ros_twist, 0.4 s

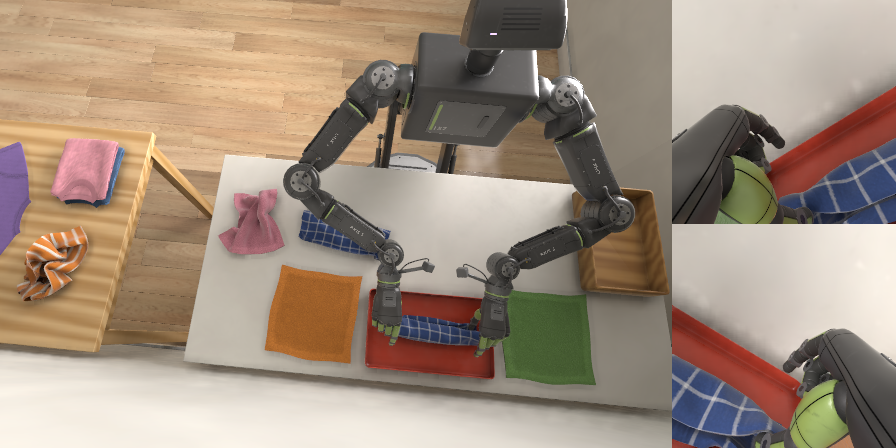R 626 -119 59, 48 8 -87, 87 0 49, 45, tips 15 5 124, 15 88 126, 6 43 74, -10 40 66, -21 39 60. L 632 110 62, 49 -9 -87, -87 0 -49, 45, tips 15 -6 125, 15 -88 125, 6 -44 74, -10 -40 66, -21 -39 59. Base. Camera 664 -271 1125, -29 -3 -96, -10 99 0

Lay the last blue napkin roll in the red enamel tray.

right_twist: {linear: {x: -0.053, y: 0.001, z: 0.078}, angular: {x: -0.01, y: 0.51, z: 0.00}}
right_gripper: {position: 0.044}
right_thumb: {thumb_x: 0.000, thumb_y: 0.000, thumb_z: 0.000}
right_index: {index_x: 0.000, index_y: 0.000, index_z: 0.000}
right_middle: {middle_x: 0.000, middle_y: 0.000, middle_z: 0.000}
right_ring: {ring_x: 0.000, ring_y: 0.000, ring_z: 0.000}
right_little: {little_x: 0.000, little_y: 0.000, little_z: 0.000}
left_twist: {linear: {x: -0.052, y: 0.001, z: 0.078}, angular: {x: 0.01, y: 0.51, z: 0.00}}
left_gripper: {position: 0.045}
left_thumb: {thumb_x: 0.000, thumb_y: 0.000, thumb_z: 0.000}
left_index: {index_x: 0.000, index_y: 0.000, index_z: 0.000}
left_middle: {middle_x: 0.000, middle_y: 0.000, middle_z: 0.000}
left_ring: {ring_x: 0.000, ring_y: 0.000, ring_z: 0.000}
left_little: {little_x: 0.000, little_y: 0.000, little_z: 0.000}
cmd_vel: {linear: {x: 0.000, y: 0.000}, angular: {z: 0.000}}
